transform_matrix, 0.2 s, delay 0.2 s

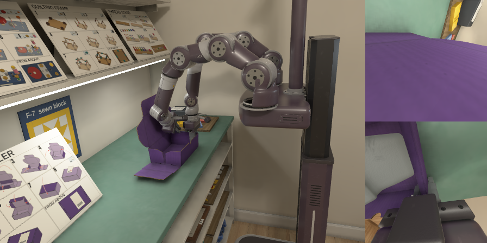R 406 -52 20, 0 0 -100, -2 -100 0, 13. L 485 -37 90, -2 -77 -64, -2 -64 77, 9. Base. Camera -45 1172 561, 36 -88 -31, -93 -36 -8
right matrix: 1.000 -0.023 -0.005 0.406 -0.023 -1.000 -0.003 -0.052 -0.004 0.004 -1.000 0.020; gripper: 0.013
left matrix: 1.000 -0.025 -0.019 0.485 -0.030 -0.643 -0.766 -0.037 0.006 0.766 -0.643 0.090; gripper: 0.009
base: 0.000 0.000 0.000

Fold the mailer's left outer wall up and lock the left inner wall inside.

right matrix: 1.000 -0.020 -0.005 0.417 -0.020 -0.999 0.033 -0.061 -0.005 -0.033 -0.999 0.020; gripper: 0.000
left matrix: 0.999 -0.034 -0.019 0.473 -0.037 -0.698 -0.715 0.078 0.011 0.716 -0.698 0.105; gripper: 0.020
